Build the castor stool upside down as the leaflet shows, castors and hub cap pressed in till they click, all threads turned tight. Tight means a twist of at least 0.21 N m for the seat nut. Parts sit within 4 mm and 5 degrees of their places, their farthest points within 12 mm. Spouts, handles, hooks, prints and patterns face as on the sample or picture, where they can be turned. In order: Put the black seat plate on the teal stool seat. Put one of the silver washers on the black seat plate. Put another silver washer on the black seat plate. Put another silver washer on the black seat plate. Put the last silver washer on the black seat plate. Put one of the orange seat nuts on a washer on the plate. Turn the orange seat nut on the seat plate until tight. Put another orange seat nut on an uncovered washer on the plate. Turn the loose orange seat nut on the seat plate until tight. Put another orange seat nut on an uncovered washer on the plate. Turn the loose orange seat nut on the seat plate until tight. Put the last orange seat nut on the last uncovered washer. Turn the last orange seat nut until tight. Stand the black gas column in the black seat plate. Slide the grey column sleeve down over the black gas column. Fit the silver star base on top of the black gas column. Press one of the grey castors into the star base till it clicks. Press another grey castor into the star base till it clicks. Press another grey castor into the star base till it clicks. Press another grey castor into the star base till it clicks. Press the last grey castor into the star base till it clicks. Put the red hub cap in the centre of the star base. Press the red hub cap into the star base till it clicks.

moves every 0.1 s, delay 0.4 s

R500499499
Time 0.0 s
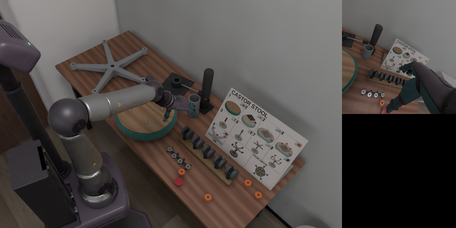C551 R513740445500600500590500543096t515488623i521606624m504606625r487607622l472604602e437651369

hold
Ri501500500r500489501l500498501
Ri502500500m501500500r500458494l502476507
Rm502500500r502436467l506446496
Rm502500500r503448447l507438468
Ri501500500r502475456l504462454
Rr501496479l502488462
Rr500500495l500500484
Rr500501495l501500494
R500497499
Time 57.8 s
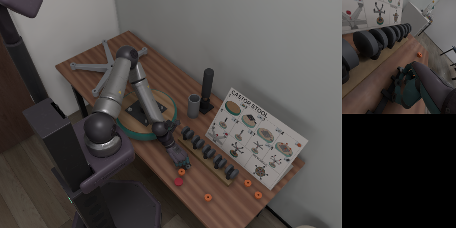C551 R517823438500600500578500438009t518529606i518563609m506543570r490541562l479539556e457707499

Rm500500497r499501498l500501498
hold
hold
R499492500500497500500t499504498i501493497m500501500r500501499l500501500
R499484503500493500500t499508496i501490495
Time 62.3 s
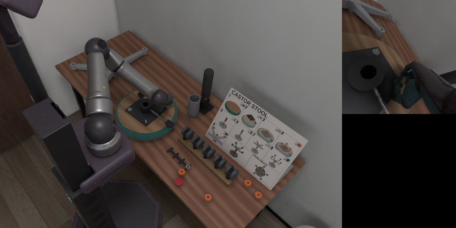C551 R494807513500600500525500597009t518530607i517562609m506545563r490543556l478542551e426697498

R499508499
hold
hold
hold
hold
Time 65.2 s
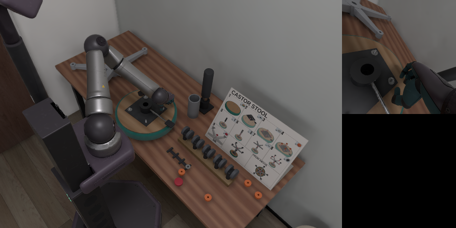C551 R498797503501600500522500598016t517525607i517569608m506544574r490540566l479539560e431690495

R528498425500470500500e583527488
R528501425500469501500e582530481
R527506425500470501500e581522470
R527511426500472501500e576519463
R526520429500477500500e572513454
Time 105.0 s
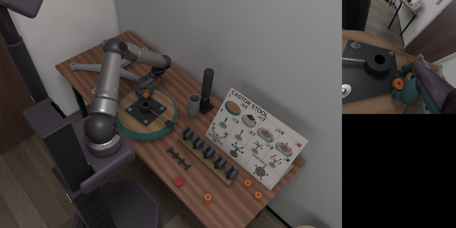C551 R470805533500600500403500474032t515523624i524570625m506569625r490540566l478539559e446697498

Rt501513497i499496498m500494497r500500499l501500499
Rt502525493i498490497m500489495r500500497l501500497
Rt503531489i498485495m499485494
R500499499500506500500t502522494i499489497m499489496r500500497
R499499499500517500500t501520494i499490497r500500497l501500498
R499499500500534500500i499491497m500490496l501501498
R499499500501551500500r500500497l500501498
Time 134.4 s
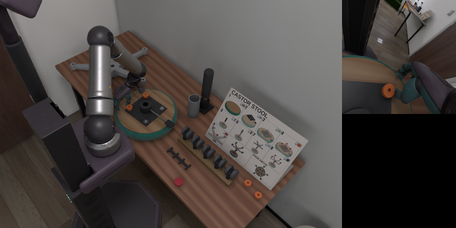C551 R443803511500600500409500460038t509524623i524576625m506576625r490541566l478539560e437677489

R480500487t506503500
R476500497t504508500
R476500508t501510500
R482499517t497512499
R491499524t492511499
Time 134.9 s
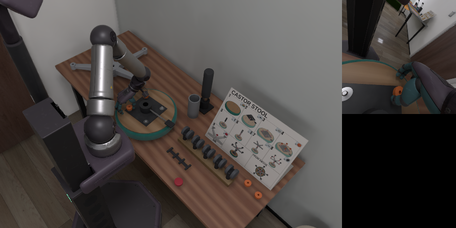C551 R445803503500600500408500460054t514508625i524576625m506576625r490541566l478539560e437675487

R502500526t487506499
R515501521t487497500
R523501511t490492501
R526501499t494489502
R522500489t498488502
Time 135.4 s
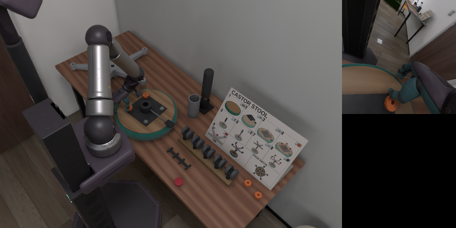C551 R438802507500600500408500460035t523527623i524576625m506576625r490541566l478539560e434676488

R514500480t502490501
R503499476t505493501
R492499476t508498501
R483499482t508502501
R477500491t508507500
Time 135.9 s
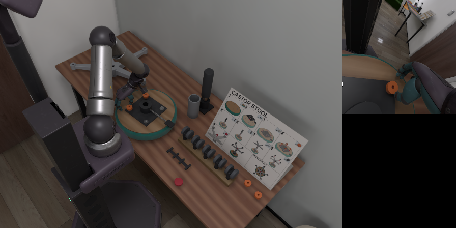C551 R446803510500600500409500460044t506517624i524576625m506576625r490541566l478539560e438677489

R476500503t504510500
R479500513t500512499
R487500521t495512499
R497500526t491508499
R505496526t489501500
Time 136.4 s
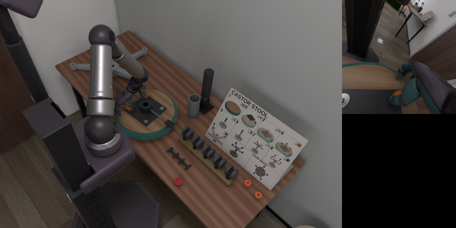C551 R442803502501600500408501460053t520508625i524576625m506576625r490541566l478539560e436674487

R508490522t488494501
R511486513t491490501
R516486502t496492501
R522491493t502496501
R525498489
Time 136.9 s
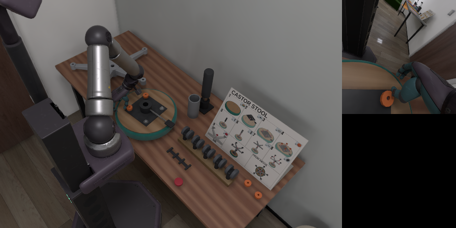C551 R439802512501600500408500460036t516525623i524576625m506576625r490541566l478539560e434676488

R521508490
R513517493t502500500
R505519496
hold
R500505499
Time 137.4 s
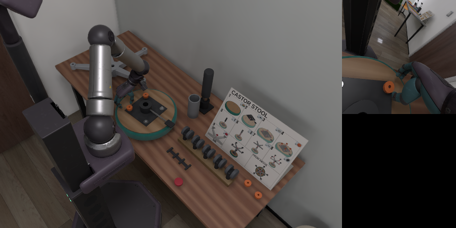C551 R447799511500600500408500460044t514518625i524576625m506576625r490541566l478539560e438676488

hold
hold
hold
R496497497
R493495495
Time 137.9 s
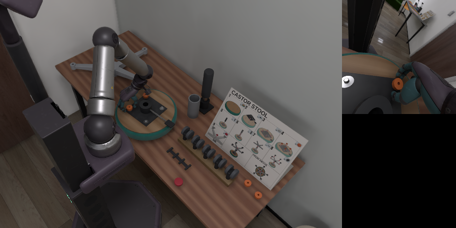C551 R449804510500600500408500460044t515518624i524576625m506576625r490541566l478539560e439679490

R492495488
R494497481
R491499479t500501500
R485499481t500503500
R479500489t500505500
R476500497t500508499
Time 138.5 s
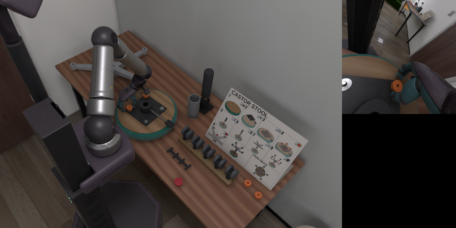C551 R447803508500600500409501460046t515515625i524576625m506576625r490541566l478539560e438677489

R478500509t498509499
R482498517t494509499
R486493520t491504499
R491487517t490498500
R506485510t494496500
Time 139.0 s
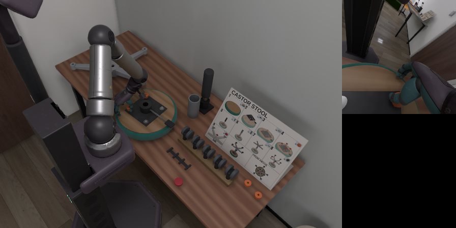C551 R440803503501600500408500460043t522518624i524576625m506576625r490541566l478539560e435675487

R522487505t500496501
R535495502t502496501
R537503501t503497501
R527513500
R514519500
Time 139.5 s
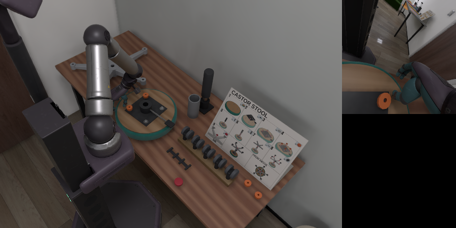C551 R439799509500600500408500460041t512520624i524576625m506576625r490541566l478539560e434674487

R504516499
hold
hold
R500500499
hold
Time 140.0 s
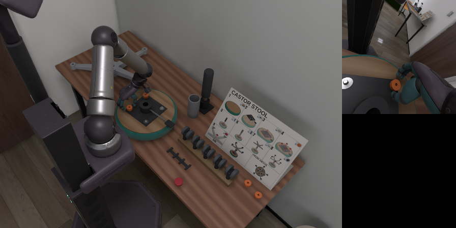C551 R449803510500600500408500460044t515517625i524576625m506576625r490541566l478539560e439679490

hold
Rt500506500i500496501m500495500
hold
Rt500506500i500495500m500495500
Rt500505500i500493500m500495500
Rt500505500i500494500m500495500
Rt500502500i500494500m500495500
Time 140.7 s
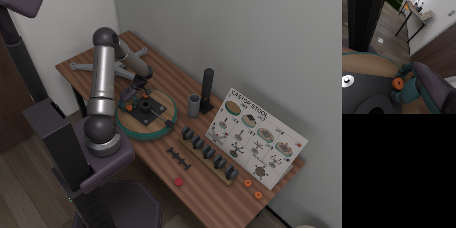C551 R449805510500600500408500460037t515521625i524574626m506573625r490541566l478539560e439680491

Rt500500499i500493500m500495500
Rt500507498i499496499m500497499
Rt502520495i498491497m500493497r500500498l501501498
Rt503531490i497487495m499489495r500500497
R500499499500507500500t504533488i498484495m499487494l501500497
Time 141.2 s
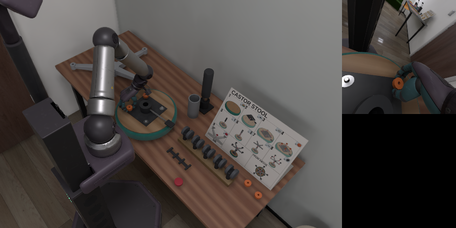C551 R449805510500600500408500460028t515525625i524567626m506567626r490541566l478539560e439679491

R500499499500518500500t504532488m499486494r500500497l501500497
R499499499500534500500i498483494m500486494r500500497e516489492
R499499499500550500500l500500498
R499499499501562500500r499500497l500500498
R499499499501568500500
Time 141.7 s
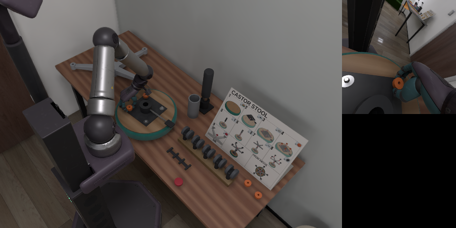C551 R449805510500600500407500464023t514527624i524566626m506565625r490541563l479539557e440679490

R499499499501568501500i497484495r500501497l500501498e511480483
R499499499500564501500e508483485
R499499499500561500500
R499499499500558500500m499488495r499501498l500501498e475492497
R499499498500557500500e443500505
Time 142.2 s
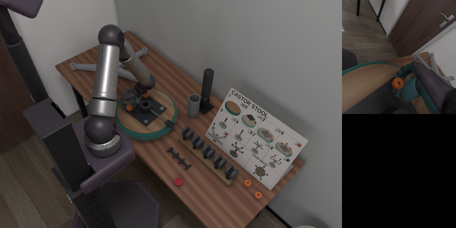C551 R449805510501600500409500541023t514527624i525565625m506565625r490540559l479539554e448671484

R499499499500557499500e425505505
R500499499501559499500t507533488r500501499l500501499
R500499500501561499500e423505492
R501499499501561499500
R500499499501560498500
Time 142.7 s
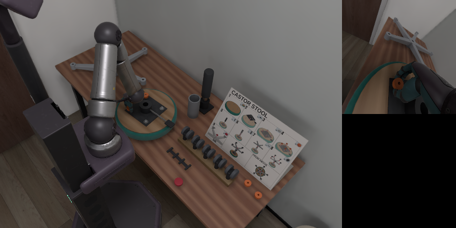C551 R449805510499600499483501599023t512527624i525565625m505565625r490542556l478541551e435668483

R500499500501553499500
R499499500501543499500
R498499501501527500500
hold
Ri496483494
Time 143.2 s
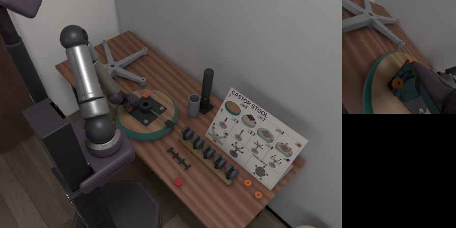C551 R449805510500600499559501581023t516527625i525565626m505564625r490543555l478542551e402672476

hold
hold
hold
Re494504498
Re490506496
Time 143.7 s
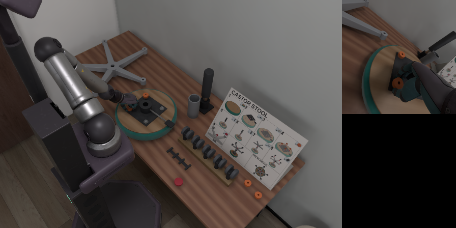C551 R449805510500600500581500558023t514527625i524566626m505565625r490543555l478542551e389677471

R500499500e488508495
Re488508495
Re489508495
Re489507496
Re490507496
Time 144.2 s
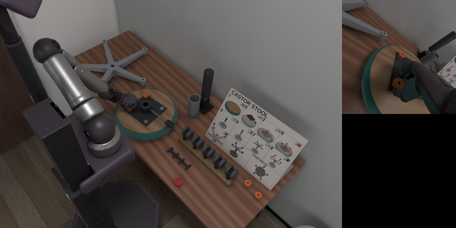C551 R449805510500600500581500559023t514527625i523566626m505565625r490543555l478542551e386679470

Re490507496
hold
Re491507496
R500499500500504500500
R500499500500514500500
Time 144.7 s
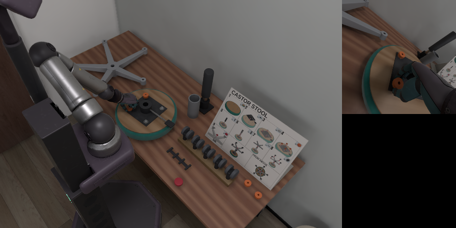C551 R449805510500600500581500559023t514527625i523566626m505565625r490543555l478542551e382682468

R500499500500529500500e504496500
R501499500500546500500
R501499500500557500500t504531488i498482494m501488495
R500499500500554500500e515501516
R500499500500543500500
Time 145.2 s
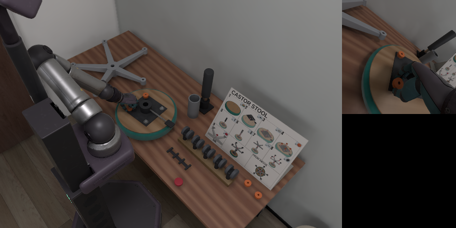C551 R449805510500600500586500551023t514527625i523566626m505565625r490543555l478542551e381683467

R500499500500526500500
hold
hold
Rt508531488
hold
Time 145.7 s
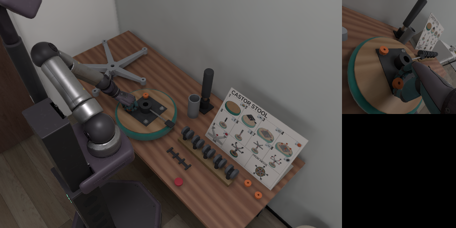C551 R449805510500600500599500484023t512527624i524565626m506565625r490543555l478542551e385683472

hold
R501499500500506500500
R501499500500515500500
R501499500500529500500
R501499500500541500500
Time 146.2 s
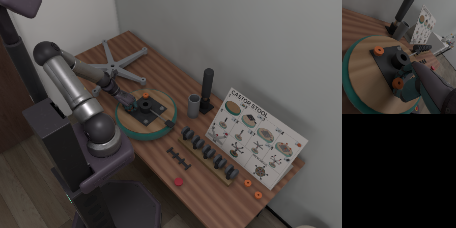C551 R449805510500600500597500478023t513528624i524566626m506566625r490543555l478542551e386683472

R501499500500543501500
R501499499500538501500
R501499499500525501500
R500499499500514500500
Rt510531487i497482493m500486494
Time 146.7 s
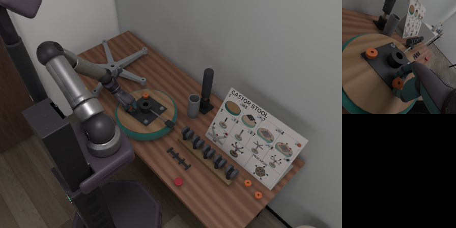C551 R449805510501600500584500446023t513528624i524566626m506566625r490543555l478542551e390687478

hold
hold
hold
hold
Rt511532488
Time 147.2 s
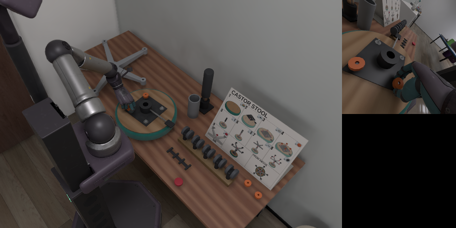C551 R449805510500600500565500424023t512528624i525565626m507566625r490543555l478542551e393688481

R501498499
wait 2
R502498500500508500500
R502498500500516500500
R502499500500528500500
R501499500500535500500t512532487
R501499499500535500500
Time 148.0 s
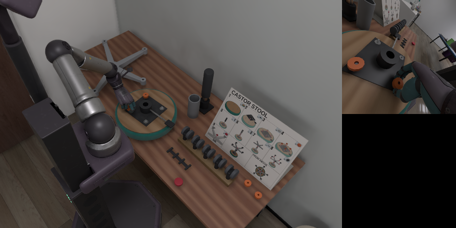C551 R449805510500600500564500423023t513527624i525565625m507566625r490543555l478542551e393688482

R501498499500529500500
R501498499500519500500
Rt514533487m498486494
hold
hold
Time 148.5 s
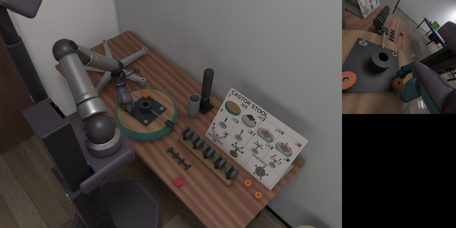C551 R449805510500600500530500405023t512527624i525565625m507566625r490543555l478542551e401691487

hold
R501498499500506500500t515533487i496482493
R501498499501511500500
R501499499500514500500
R501498499500515500500
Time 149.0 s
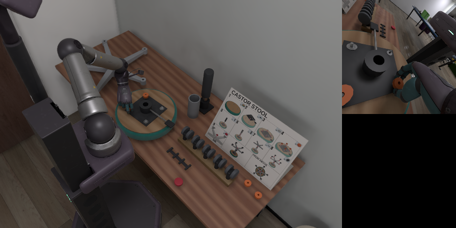C551 R449805510500600500519500402023t513527624i525565625m506566625r490543555l478542551e402691488

R501498499500511500500
hold
hold
hold
Rt508517495i497490497m500492497
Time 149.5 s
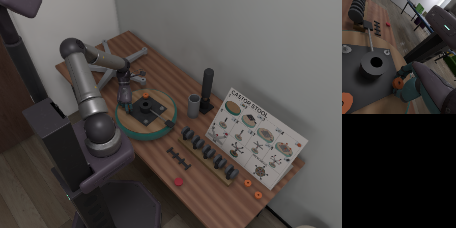C551 R449805510500600500503500400023t513527624i525565625m506566625r490543555l478542551e405692490

Rt499500500i500499500m500499500
Rt500498500i500502500m500502500
R500499499t501496500i500504500m500504500
Rt503492500i500509500m500509500r500499502l500499501
Rt503493500i499508500r500498506l501497503
Rt502496500i499505500m500503500r500499505l500499504
Rt501500500i499501500r500499503l501499503
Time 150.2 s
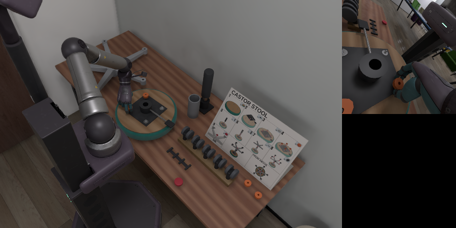C551 R449805510500600500501500400028t511525624i525567626m506568625r490543555l478542551e406691490

Rr500499505l501499506
Rr500499505
hold
Rr500500502
hold
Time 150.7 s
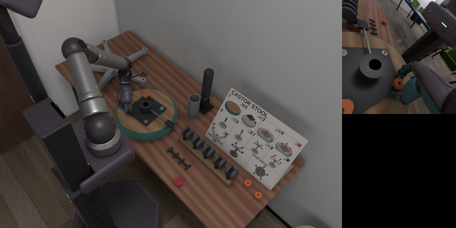C551 R449805510500600500501500400041t515518624i524575626m506575625r490541561l478540555e406691490

hold
R500491499t500498500i500502500m501502500
R501482498
R505470495500496500500
R512462489500491500500
R526459480500485500500
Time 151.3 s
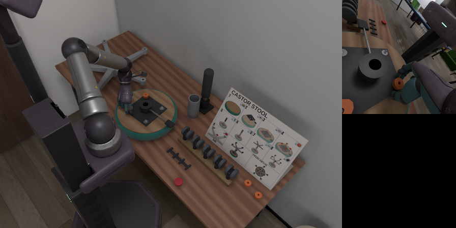C551 R449804510500600500501500400041t515519624i524575626m506575625r490540566l479539559e406691490

R540462470500482500500
R552469461500480500500
R558476457500478500500
R561483455500476500500
R563488454500475499500
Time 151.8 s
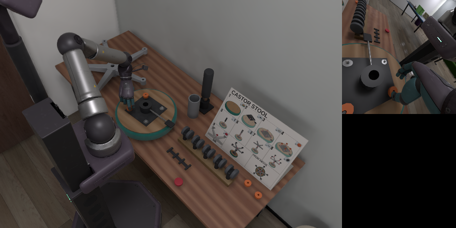C551 R457790505500600500515500401044t515517624i524576626m507576625r490540566l479539559e406679483

R563492453499474499500
R563494453499474499500
R563497453500472499500
R563498453500471499500
R563500453500470499500
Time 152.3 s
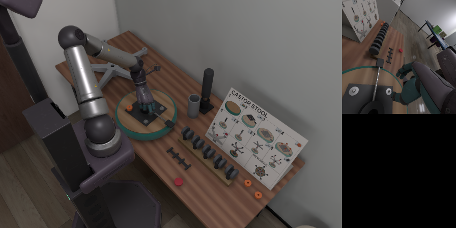C551 R486782485499600500551501414044t515517624i524576626m507576625r490540566l479539559e413669478

R563501453500470499500
R563502453500469499500
R564502453500469499500
R564503453500469499500
R563504453500469499500
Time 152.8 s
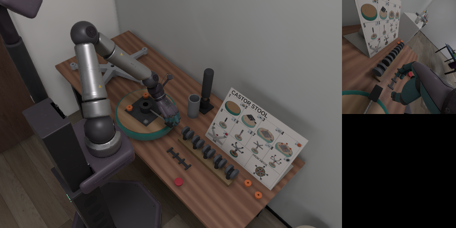C551 R510782468499600500580501440044t515517624i524576626m507576625r490540566l479539559e429664478

R562505454501469499500e588494459
R562506454501470499500e584498451
R562507454501471499500e580503443
R562508454501472500500e574509438
R563510453501472500500
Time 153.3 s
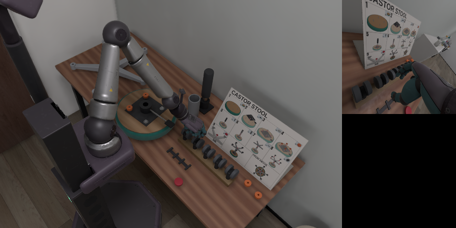C551 R538784449499600499598501482044t515517624i524576626m507576625r490540566l479539559e462660470

R563511453501473499500
R563515453501474499500e557534451
R561518454501475499500e553544459
R559523455500477500500
R556528456500478500500
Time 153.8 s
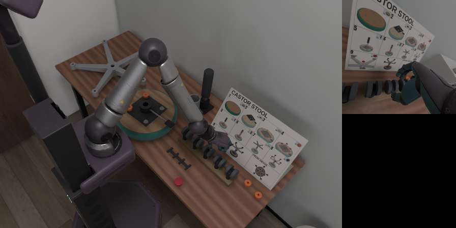C551 R568788429500600499596500527044t515517624i524576626m507576625r490540566l479539559e494664445

R549534462500480500500
R539538470501482500500
R525538481501486499500
R514534489501490499500
R505527496500494499500
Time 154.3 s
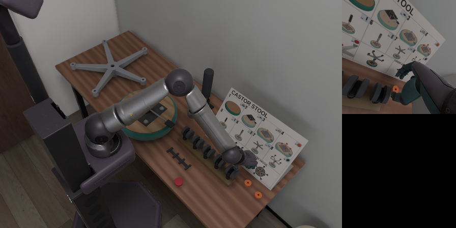C551 R590798413499600499583501555044t515517624i524576626m507576625r490540566l479539559e515686429

R502520499
R500512500
hold
hold
hold
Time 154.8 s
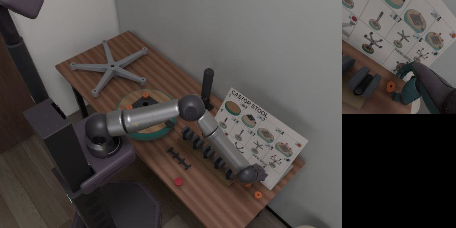C551 R597812408499600500574501567044t515517624i524576626m507576625r490540566l479539559e522702421

hold
hold
R498499501
hold
R498499501
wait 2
R498504500
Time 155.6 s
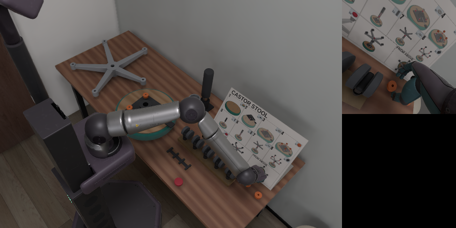C551 R597813408500600500574500567044t515517624i524576626m507576625r490540566l479539559e523703421

R498509500
R497515500
R498517500
R498516500
R498513501
R499508501
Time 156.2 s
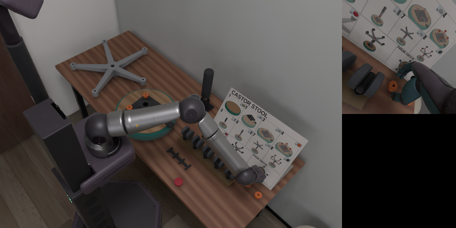C551 R597815408500600500574500567044t515517624i524576626m507576625r490540566l479539559e523705421

hold
R499500500
hold
hold
Rt500506500i500494500m500495500
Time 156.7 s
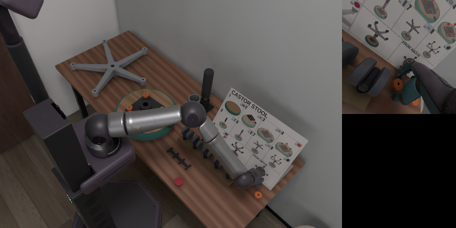C551 R597821408500600500574500567044t515517624i524576626m507576625r490540566l479539559e524709420

hold
Ri500494500m500495500
Rt500504500i500494500m500495500
Rt500504500i500494500m500495500
Rt500504500i500494500m500495500
Rt501500500i500494500m500494500
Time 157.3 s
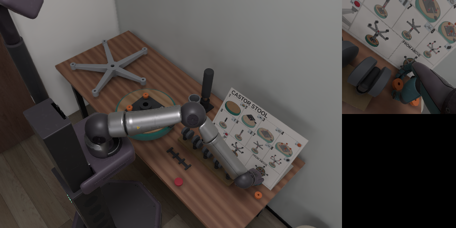C551 R597821408500600500574500567033t515523624i524570626m507571625r490540566l479539559e524709420

Rt501505499i500498499m500498499
Rt501512497i499496498m499496498r500501498l500501498
Rt501520495i499494498m499495497r500500497l501500497
R499497500i499492498m499493497l501500497
R499494500i499491498m500492497r500500497l501500497
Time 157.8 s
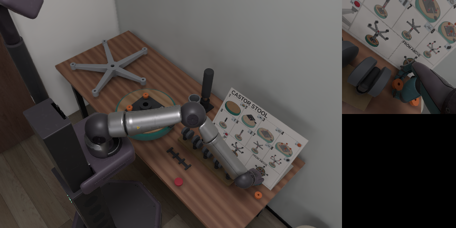C551 R597821408500600500574500567027t515523625i524565626m507566626r490540566l479539559e524709420

R499489500m500491497r500500497
R499483500l500500498
R499481500r500500497l500500498
R499482500
R499488500t503517495r500501497l500501498
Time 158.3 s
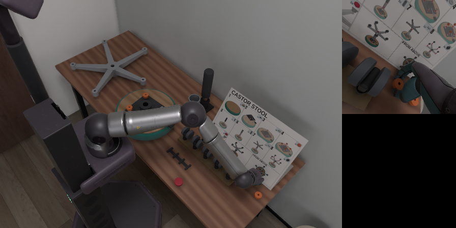C551 R597820408500600500574500567024t514527624i524564626m506567625r490540562l479539555e524708420

R500492500
hold
Ri498491497r499501499l500501499
hold
hold
